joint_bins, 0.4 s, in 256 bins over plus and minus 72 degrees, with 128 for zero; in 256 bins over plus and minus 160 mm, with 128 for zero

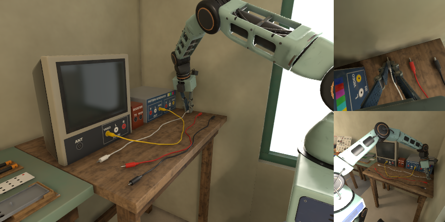R joints 10 59 -34 66 14 48 53, 599 -392 23, 3 -37 -93, -100 -5 -1, 12. Torso joints 239. Camera 106 510 318, 55 -78 -29, -82 -57 0

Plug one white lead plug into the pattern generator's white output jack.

127 124 129 131 127 127 124 0 128
